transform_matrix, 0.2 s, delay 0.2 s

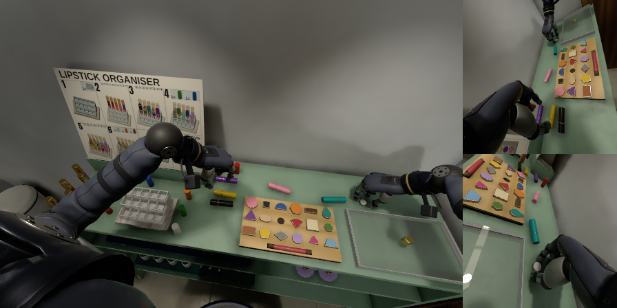R 613 -223 15, 0 0 -100, 17 98 0, 11, tips 15 29 125, 15 65 126, 6 43 74, -10 40 66, -22 39 59. L 410 199 147, 0 0 -100, -78 63 0, 24, tips 15 -20 124, 15 -74 125, 6 -44 74, -10 -40 66, -22 -39 59. Base. Camera 122 32 642, 60 27 -75, 41 -91 0
right matrix: -0.985 0.174 -0.005 0.613 0.174 0.985 0.003 -0.223 0.005 0.002 -1.000 0.015; gripper: 0.011; thumb: 0.015 0.029 0.125; index: 0.015 0.065 0.126; middle: 0.006 0.043 0.074; ring: -0.010 0.040 0.066; little: -0.022 0.039 0.059
left matrix: -0.630 -0.777 -0.001 0.410 -0.777 0.630 0.004 0.199 -0.002 0.003 -1.000 0.147; gripper: 0.024; thumb: 0.015 -0.020 0.124; index: 0.015 -0.074 0.125; middle: 0.006 -0.044 0.074; ring: -0.010 -0.040 0.066; little: -0.022 -0.039 0.059
base: 0.000 0.000 0.000

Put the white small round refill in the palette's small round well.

right matrix: -0.985 0.174 -0.004 0.613 0.174 0.985 0.001 -0.224 0.004 0.000 -1.000 0.015; gripper: 0.000; thumb: 0.015 0.035 0.123; index: 0.016 0.056 0.124; middle: 0.006 0.043 0.072; ring: -0.010 0.040 0.065; little: -0.021 0.039 0.058
left matrix: -0.630 -0.777 -0.001 0.409 -0.777 0.630 0.004 0.200 -0.002 0.003 -1.000 0.147; thumb: 0.016 -0.020 0.124; index: 0.015 -0.073 0.125; little: -0.021 -0.039 0.059
